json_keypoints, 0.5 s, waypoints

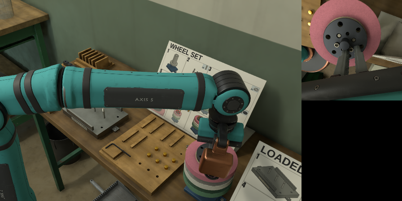R 357 -530 1007, 0 0 -100, 23 -97 0, 13. Base. Camera -211 -608 1644, 70 34 -62, 44 -90 0
{"arm": {"points": [357.0, -530.1, 1127.4, 353.2, -514.1, 1007.3, 360.9, -546.2, 1007.4]}, "base": [0.0, 0.0, 0.000]}

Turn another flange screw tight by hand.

{"arm": {"points": [362.2, -534.3, 1127.1, 346.2, -531.8, 1007.1, 378.7, -537.6, 1007.2]}, "base": [0.1, 0.2, 0.000]}
